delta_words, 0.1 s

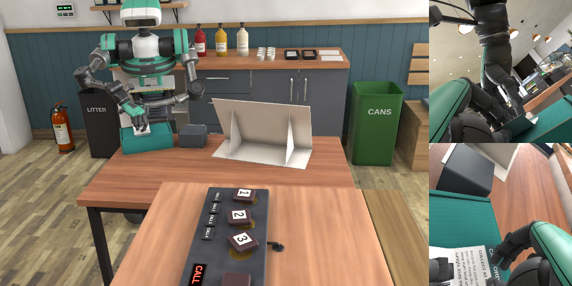R -386 709 1692, 0 100 0, 90 0 -44, 16, tips 15 32 124, 23 62 125, 6 63 125, -10 40 66, -21 39 59. L -401 716 1766, 22 50 -84, -12 87 48, 0, tips 15 -40 124, 24 -50 125, 6 -51 125, -10 -43 56, -22 -42 51. Base. Camera 814, -2 43 90, 100 5 0

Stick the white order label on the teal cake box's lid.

R right 1 down 9 tipaway 0 open 1t500500500i500500500m500500500r500500500l500500500 L right 0 tipaway 0t501489496i499507497m499508495r500501500l500500500 B500500500
